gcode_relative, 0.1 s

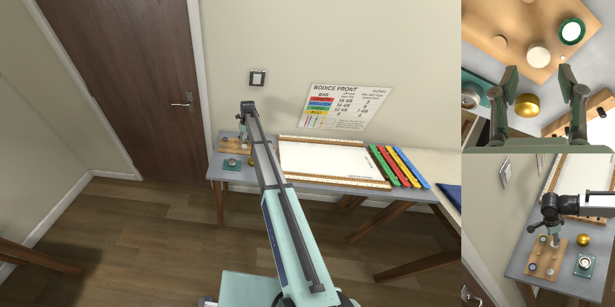R 866 199 81, -1 0 -100, 64 -77 -1, 52. Camera 35 180 792, 70 9 -71, 13 -99 0

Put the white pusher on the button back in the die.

G91 G1 X0.0 Y0.8 Z-10.0 A0.1 B-0.4 C-2.4 S52.0
